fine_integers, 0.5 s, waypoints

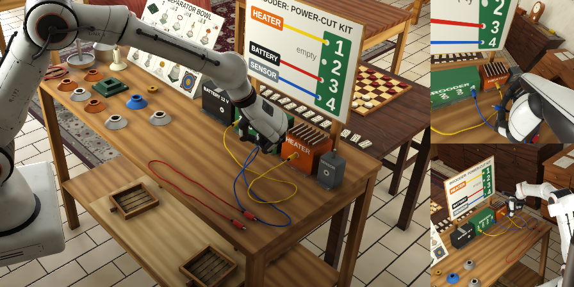R 736 6 110, -9 30 -95, 88 -43 -22, 0, tips 25 52 154, 27 78 156, 9 64 89, -14 61 80, -31 59 72. Base. Camera 235 -1037 951, 27 76 -59, 94 -34 0
73602,642,10979,-24204,-14750,-1132,0,2500,5199,15419,2721,7849,15642,904,6412,8894,-1417,6127,7960,-3118,5923,7221,0,0,0

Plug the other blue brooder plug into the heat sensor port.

79565,-10785,9440,-28540,-8616,-3861,44,2781,7391,14188,3009,5751,14383,905,6342,8965,-1435,6164,7930,-3065,5921,7227,-3,6,1
